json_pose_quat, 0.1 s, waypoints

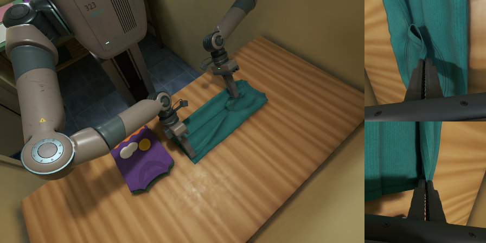R 601 -72 834, 61 -2 -79, 79 -2 61, 3. L 525 273 837, 61 -2 -79, -79 2 -61, 3. Base. Camera 804 -192 1540, -43 23 -87, 64 76 -11
{"right": {"position": [0.601, -0.072, 0.834], "rotation": [0.233, 0.678, 0.659, 0.226], "gripper": 0.003}, "left": {"position": [0.525, 0.273, 0.837], "rotation": [0.225, -0.658, 0.680, -0.233], "gripper": 0.003}, "base": [0.000, 0.000, 0.000]}

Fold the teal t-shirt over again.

{"right": {"position": [0.600, -0.073, 0.833], "rotation": [0.230, 0.680, 0.660, 0.224], "gripper": 0.002}, "left": {"position": [0.523, 0.273, 0.832], "rotation": [0.222, -0.659, 0.681, -0.229]}, "base": [-0.001, 0.000, 0.000]}
